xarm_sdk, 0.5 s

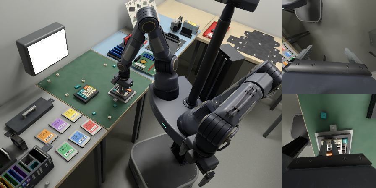R 291 -270 53, 0 0 -100, 53 -85 0, 14. L 327 412 357, 0 0 -100, 0 100 0, 110. Base. Camera 708 623 1054, -37 -60 -71, -90 42 11
right.set_servo_cartesian([291.2, -270.4, 52.5, 179.9, 0.1, 32.3])
right.set_gripper_position(110)
left.set_servo_cartesian([326.6, 412.3, 357.5, -179.9, -0.1, -180.0])
left.set_gripper_position(850)
base.move(0.0, 0.0, 0.0)

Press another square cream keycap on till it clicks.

right.set_servo_cartesian([290.7, -270.0, 43.5, 179.9, 0.1, 32.3])
right.set_gripper_position(54)
left.set_servo_cartesian([326.1, 412.8, 357.5, -179.9, -0.1, -180.0])
base.move(0.1, 0.0, 0.0)
